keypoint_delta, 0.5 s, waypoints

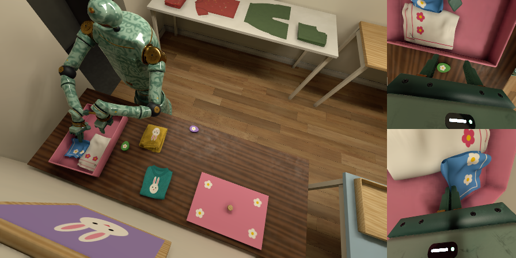R -719 1091 410, -16 80 -58, -21 -60 -77, 2. L -492 935 439, -28 96 -6, 28 14 95, 60. Base. Camera 1124, 4 90 42, 100 -5 0

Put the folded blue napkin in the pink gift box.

R502504506500502501496487486 L500500500 B500500500
